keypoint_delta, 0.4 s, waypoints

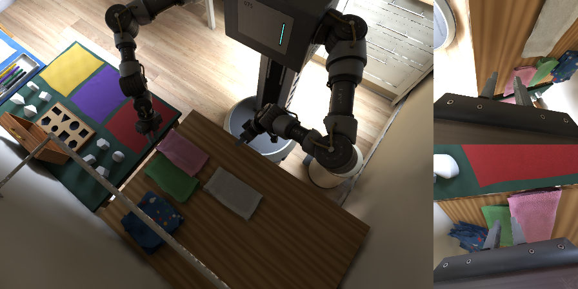R -366 1049 456, -4 92 -39, 57 34 75, 22. L 20 1043 431, -53 84 -12, -54 -44 -71, 34. Base. Camera 1949, -7 93 37, 100 8 0

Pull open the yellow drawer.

R500500500 L632646576448424484433456464 B500500500
